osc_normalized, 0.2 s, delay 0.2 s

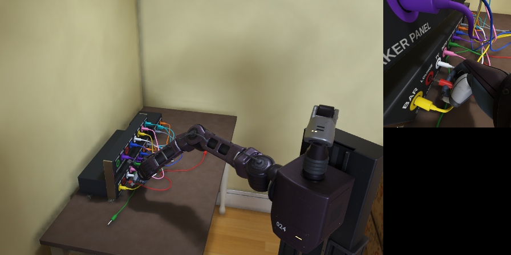R 188 -772 28, 48 -35 -80, -78 -58 -21, 3, tips 14 28 90, 15 48 92, 6 38 53, -8 36 47, -18 35 43. Base. Camera 868 395 1054, -58 -66 -48, -75 66 1

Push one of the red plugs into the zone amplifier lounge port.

[0.020, -0.010, 0.008, 0.000, 0.000, -0.014, 1.00, 0.013, 0.075, -0.069, 0.019, -0.063, -0.075, 0.000, 0.000, 0.000, 0.000, 0.000, 0.000, 0.000, 0.000, 0.000, 0.000, 0.000, 0.000]
